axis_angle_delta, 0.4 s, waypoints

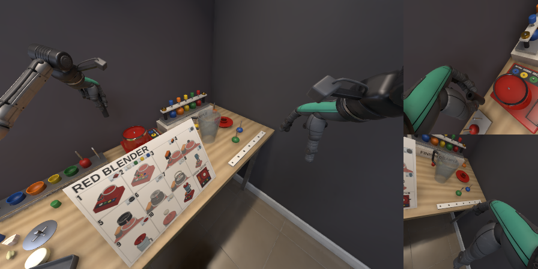R 376 -249 338, 0 1 -100, 100 0 0, 96, tips 15 -12 123, 23 106 124, 6 106 125, -10 40 66, -21 39 60. L 618 414 316, 1 -1 -100, -95 -32 -1, 14, tips 15 -31 124, 24 -60 126, 6 -60 125, -10 -43 56, -22 -41 51. Base. Head 0 36. Camera 109 0 575, 78 0 -63, 0 -100 0

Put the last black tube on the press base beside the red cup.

right position: 0.0 0.0 0.0; thumb: 0.0 0.0 0.0; index: 0.0 0.0 0.0; middle: 0.0 0.0 0.0; ring: 0.0 0.0 0.0; little: 0.0 0.0 0.0
left position: -3.1 11.4 -11.8; rotation: 0.02 0.02 1.00 11.6; gripper: 0.0; thumb: 0.0 -0.6 -0.1; index: 0.0 0.2 -0.1; middle: -0.1 0.4 -0.2; ring: 0.0 0.0 0.0; little: 0.0 0.0 0.0
base: 0.0 0.0 0.0
head: -0.2 -0.2
